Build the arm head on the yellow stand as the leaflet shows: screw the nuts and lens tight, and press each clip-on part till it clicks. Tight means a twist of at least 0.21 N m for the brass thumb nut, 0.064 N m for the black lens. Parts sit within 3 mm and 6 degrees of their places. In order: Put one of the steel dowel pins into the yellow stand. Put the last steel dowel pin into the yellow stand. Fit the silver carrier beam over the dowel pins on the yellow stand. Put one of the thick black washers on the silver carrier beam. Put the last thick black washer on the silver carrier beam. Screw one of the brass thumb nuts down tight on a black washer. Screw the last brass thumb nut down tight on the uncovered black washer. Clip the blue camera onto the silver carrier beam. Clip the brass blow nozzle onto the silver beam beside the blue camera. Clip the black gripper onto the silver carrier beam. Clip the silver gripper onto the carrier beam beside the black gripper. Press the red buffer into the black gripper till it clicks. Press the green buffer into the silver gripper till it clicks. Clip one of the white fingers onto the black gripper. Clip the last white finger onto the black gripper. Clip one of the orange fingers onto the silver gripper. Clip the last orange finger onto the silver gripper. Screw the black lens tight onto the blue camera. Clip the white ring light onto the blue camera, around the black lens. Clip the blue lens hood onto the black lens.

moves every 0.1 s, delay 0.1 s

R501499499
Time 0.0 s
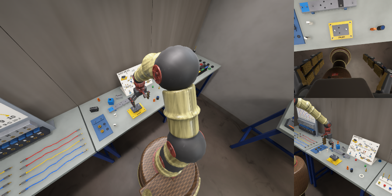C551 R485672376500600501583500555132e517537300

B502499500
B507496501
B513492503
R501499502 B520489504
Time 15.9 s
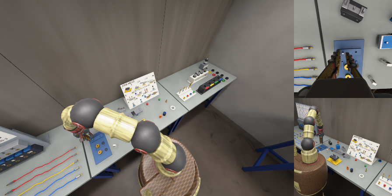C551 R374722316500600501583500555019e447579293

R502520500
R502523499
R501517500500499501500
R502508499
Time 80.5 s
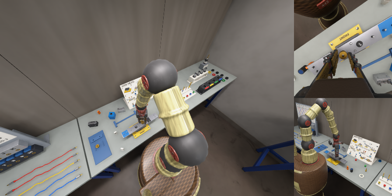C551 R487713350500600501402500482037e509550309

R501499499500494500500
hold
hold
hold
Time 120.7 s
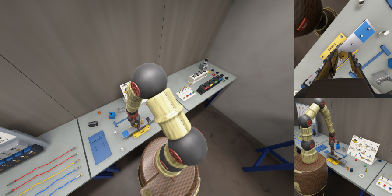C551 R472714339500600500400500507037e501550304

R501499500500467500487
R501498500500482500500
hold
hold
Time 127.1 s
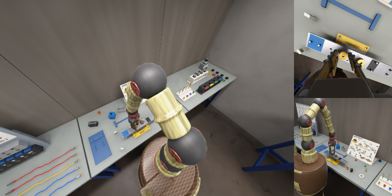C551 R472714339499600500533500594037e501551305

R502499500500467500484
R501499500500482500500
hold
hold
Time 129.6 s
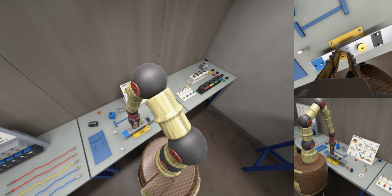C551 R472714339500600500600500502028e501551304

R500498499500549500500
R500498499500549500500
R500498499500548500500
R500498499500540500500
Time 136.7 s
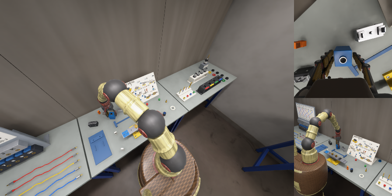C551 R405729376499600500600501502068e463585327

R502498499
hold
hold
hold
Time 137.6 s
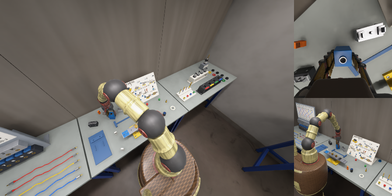C551 R405729375499600500600501502055e463585327

R517464481501496500500
R529459467500492500500
R538461457500488500500
R542467452500485499500
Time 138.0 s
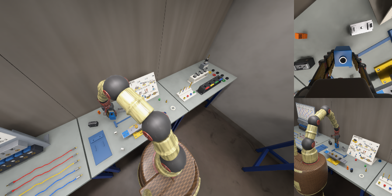C551 R414716365498600501599502510055e473567316

R544473450499482499500
R544475450499480499500
R545477450499480499500
R545479449499482499500
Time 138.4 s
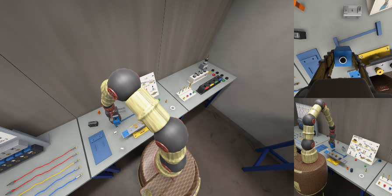C551 R432705345498600502593501536055e487552302

R543485452499485499500
R537492458499488499500
R525502472499493499500
R514509485499497499500
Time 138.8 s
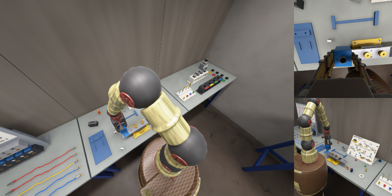C551 R446701328498600502585501553055e496546293

R505507495
hold
hold
hold
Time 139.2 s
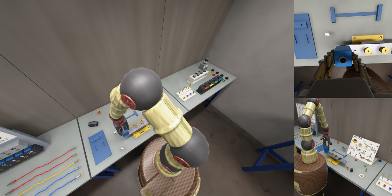C551 R450704324499600501583500555055e497546292

hold
hold
R501500500
R501502500
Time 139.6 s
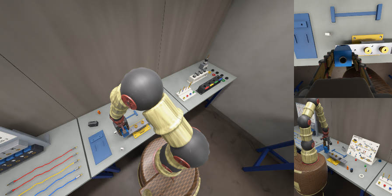C551 R450704324499600501583501555055e496546292

R502503499
R502502499
R501502499
R501502500
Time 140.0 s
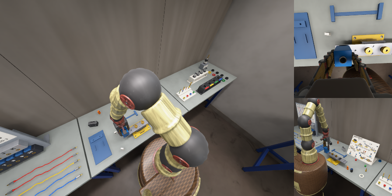C551 R450706324499600501583500555055e495547293

R501502500
R502503500
R502503500
R502503500
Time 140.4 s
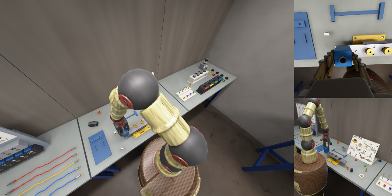C551 R450708324499600501583501555055e493548294

R502503499
R502504499
R503506499
R503509499
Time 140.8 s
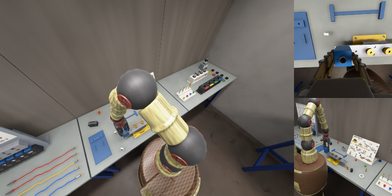C551 R449709325499600501583501555055e492549295

hold
hold
R503503499
R502500499500499500510
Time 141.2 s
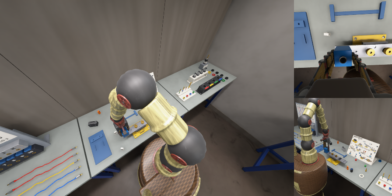C551 R449709325499600501583501555055e492549295

R502499499
hold
hold
hold
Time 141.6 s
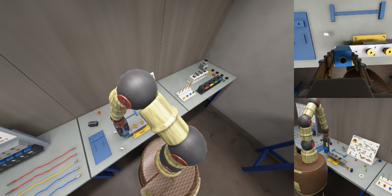C551 R450709324499600501583501555055e493549294

hold
hold
hold
hold
hold
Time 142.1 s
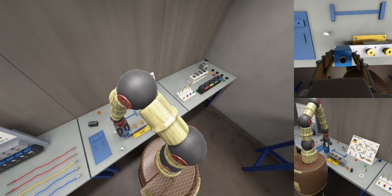C551 R450709324499600501583501556066e493549294

R502489500
R502478500
R502466500
R503457500500501500465
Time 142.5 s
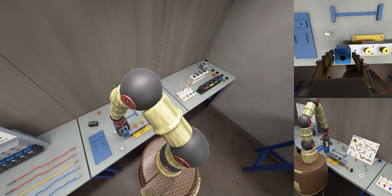C551 R450701324498600501583501556066e499545290

R507448505
R513443512500500500500
R524448523
R535460533
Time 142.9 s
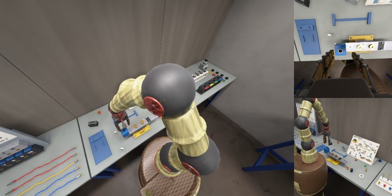C551 R455679329497600501583501556059e514536282

R543475541
R548487546
R550495547
R551498547
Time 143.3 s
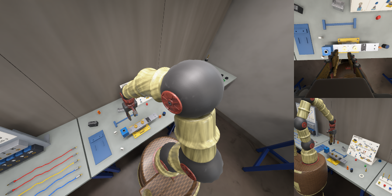C551 R473673347497600500583502556031e520535283

R551499547501500498500
R551499547
R551499547
R551499548
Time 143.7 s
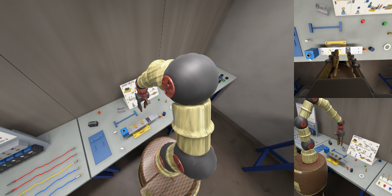C551 R494673367498600500583502556031e522536292

R551499548
R551500547
R551500547
R550499547
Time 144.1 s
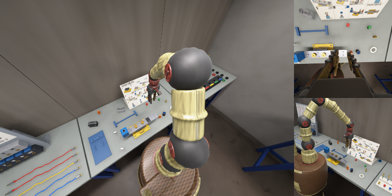C551 R514673387498600500583501556031e526540304

R550499547
R550499546
R550501546
R550503546
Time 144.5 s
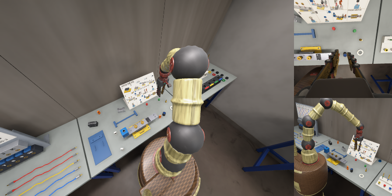C551 R534673407498600501583501556031e532546319

R548511545500500498500
R544522541
R534539532
R524551522502500499500
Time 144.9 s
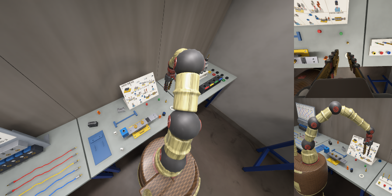C551 R552682424499600499583501556031e540557336

R513560510
R506563503
R501563499
R500557498
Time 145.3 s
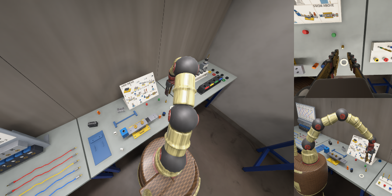C551 R555705427499600500583501556031e543568345

R500543498
R500527498
R500512498
hold
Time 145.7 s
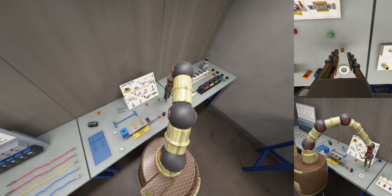C551 R555721427500600501583500556031e544579352

hold
hold
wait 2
R499499498
R498498498
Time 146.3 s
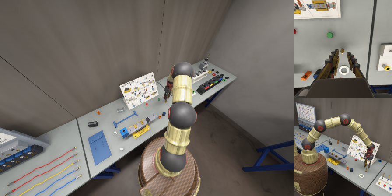C551 R555722427500600501583500556031e544579352

R498498498
hold
hold
hold
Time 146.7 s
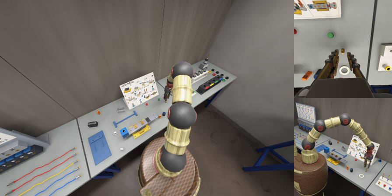C551 R555722427500600501583500556031e544579352

R500507498
R500517497
R500526497
R500526500
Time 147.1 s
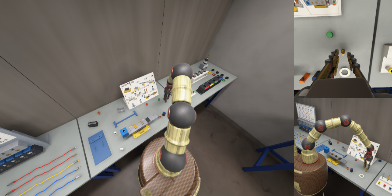C551 R555728427500600501583500556031e544583355

R500522499
R500514499
R500505498
hold
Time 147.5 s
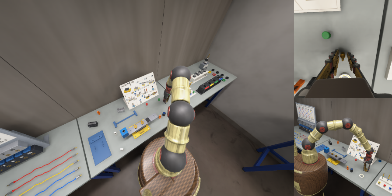C551 R555736427500600501583500556031e544588357

hold
R499498499500500500477
R499499499
hold
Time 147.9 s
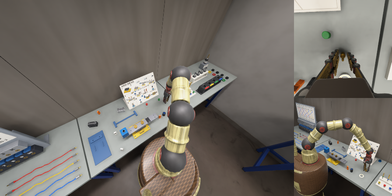C551 R555736427500600501583500556031e544588357

hold
hold
hold
hold
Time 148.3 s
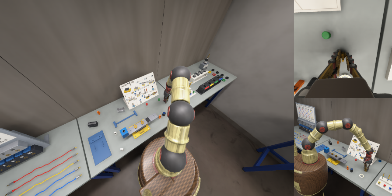C551 R555736427500600501583500556016e544588357

hold
hold
hold
R499487498
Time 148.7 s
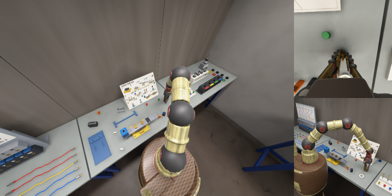C551 R555736427500600501583500556016e544588357

R497476496
R491462489500497500500
R482456479500494500500
R469458468500489500500
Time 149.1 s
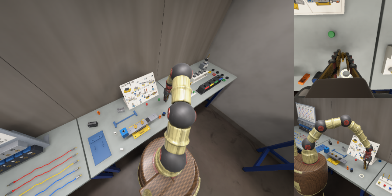C551 R552726424500600501581499558016e543581353

R459467458499483500500
R454478453499478500500
R452485452499475500500
R451490450498472501500
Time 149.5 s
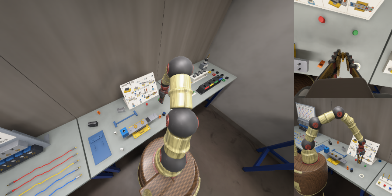C551 R533713405501600502560498580016e532563337

R451491449498470501500
R452490450499468501500
R451490449499467501500
R451490449499466501500
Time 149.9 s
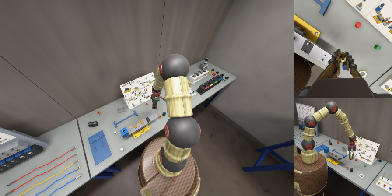C551 R516710387500600501525499597016e524556328

R451491449499466501500
R451491450499467501500
R451491450499467501500
R452491450499468501500
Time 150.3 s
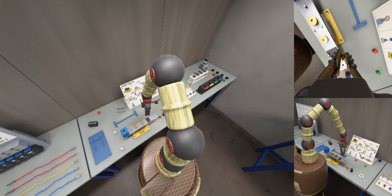C551 R493706364500600501471499596016e513549311

R452491450499470501500
R452492450499473501500
R452495451499475501500
R456502455498480502500
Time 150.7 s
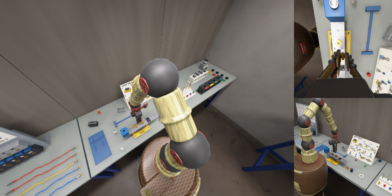C551 R473704343501600502436499577016e506545300

R463509462498485502500
R477515475498490502500
R489516487499495501500
R497510496
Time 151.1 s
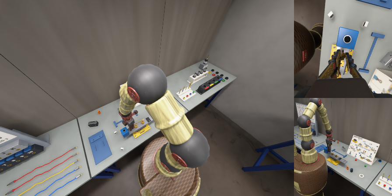C551 R462709332500600500425500566016e498548299

R500503499
hold
hold
hold
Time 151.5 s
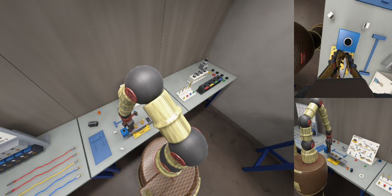C551 R461710332499600500425499566016e497549299

hold
R502499501
hold
hold
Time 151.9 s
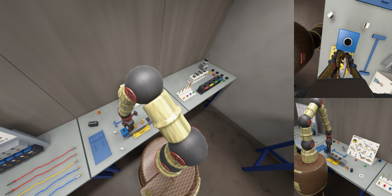C551 R461711332499600500425499566016e497549299

R502498500
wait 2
R501499500
R501501500
R502503500500500501500
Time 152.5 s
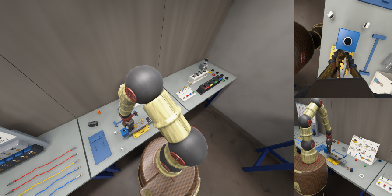C551 R461711332500600500425499566016e497549299

R502504500
R502504500
R501504499
R501503499
